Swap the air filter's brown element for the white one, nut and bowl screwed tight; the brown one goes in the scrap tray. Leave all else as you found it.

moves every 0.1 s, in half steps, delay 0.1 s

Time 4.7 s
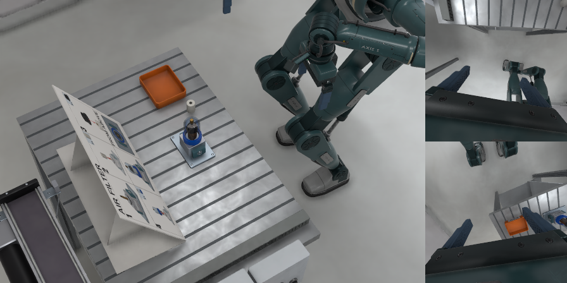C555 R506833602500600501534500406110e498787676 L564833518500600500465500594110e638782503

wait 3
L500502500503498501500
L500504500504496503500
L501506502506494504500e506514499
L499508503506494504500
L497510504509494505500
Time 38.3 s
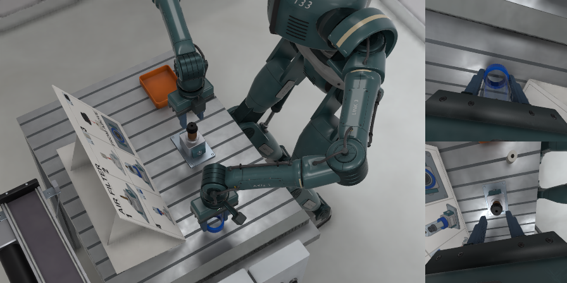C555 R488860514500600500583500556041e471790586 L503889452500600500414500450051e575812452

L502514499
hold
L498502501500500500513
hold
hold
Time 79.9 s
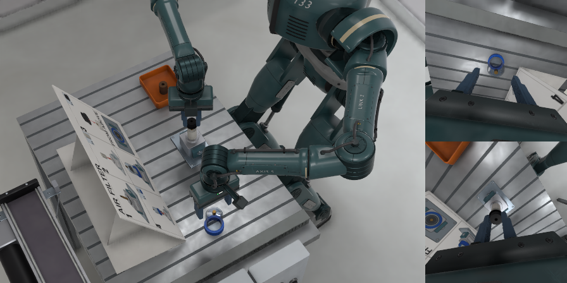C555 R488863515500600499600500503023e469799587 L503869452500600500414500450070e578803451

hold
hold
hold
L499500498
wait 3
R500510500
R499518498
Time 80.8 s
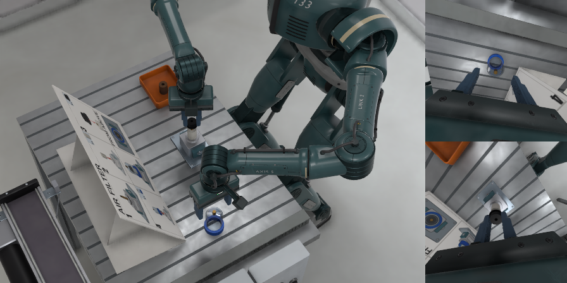C555 R488863515500600499600500503023e469800587 L503868452500600500414500450070e578803451

R499520498
R499514498
R500510500
R500508500500504500500
R500506500500524500500
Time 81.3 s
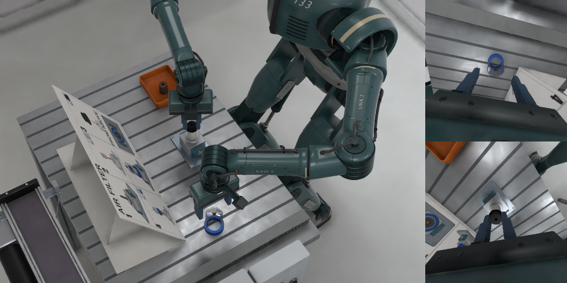C555 R488867515500600500600500503023e469802587 L503869452500600500414500450070e578803451

R500502500500548500500
R500502500500580500500
R500502500502604499500 L500500500
R500502500500616500500
R500502500500618500500
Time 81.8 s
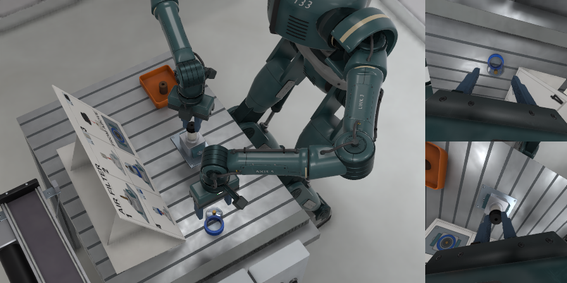C555 R488868515500600500583500444023e469801587 L503868452500600500414500450070e578803451

R500502500499620498500
R500502500499618498500
R499502498499618498500
R499502498499618498500
R499502498499620498500
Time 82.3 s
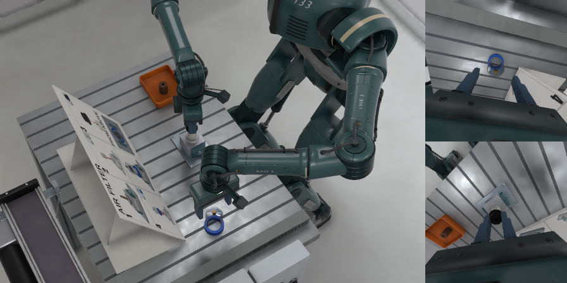C555 R488868515500600500491500400023e469801587 L503868452500600500414500450070e578803451

R499502498499620498500
R499502498499618498500
R499502498499618498500
R499502498499618498500
R499502498499620498500
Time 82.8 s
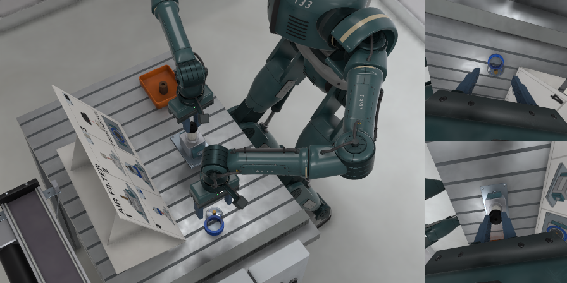C555 R488868515500600501409500459023e469801586 L503868452500600500414500450070e578803451

R499502498499620498500
R499502498499618498500
R499502498497618499500
R499502498497620499500
R499502498499620498500
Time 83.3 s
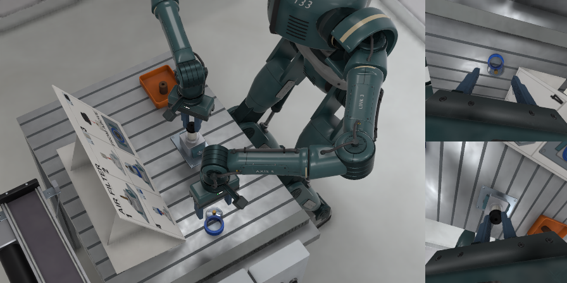C555 R488868515500600500420500560023e469800586 L503868452500600500414500450070e578803451

R499502498500618500500
R499502498500618500500
R499502498499618498500
R497502499500620500500e502486499
R497502499500618500500
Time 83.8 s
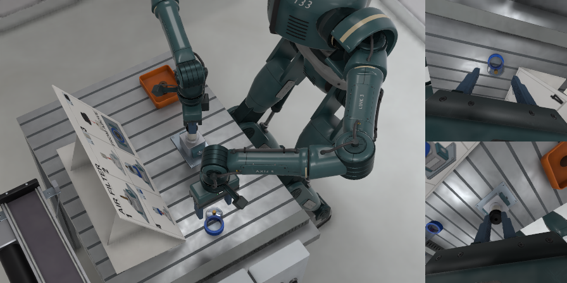C555 R488868515500600500513500599023e470798586 L503868452500600500414500450070e578803451

R497502499500620500500
R497502499500612500500
R497496499500572500500
R499490498500528500500
hold
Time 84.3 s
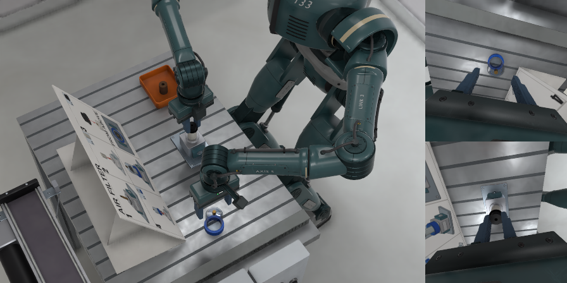C555 R488868515500600500583500556023e470797586 L503868452500600500414500450070e578803451

hold
hold
R500500500
hold
hold
hold
